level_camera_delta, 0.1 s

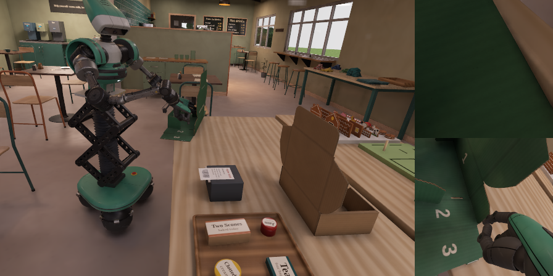R -118 430 1166, -6 100 -4, 78 7 62, 0, tips 33 78 94, 29 109 121, 5 40 64, -10 38 58, -22 37 55. L -52 474 1539, 84 43 34, -36 -3 93, 0, tips 13 -35 124, 17 -47 124, 4 -48 124, -10 -43 56, -22 -42 51. Base. Camera 1315, 2 39 92, 100 -5 0

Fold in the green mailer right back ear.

R504501498500501499500t500500500i500501500m500500500r500500500l500500500 L500508501500499493500t506473489i503512495m501507496r500500500l500500500 B500500500
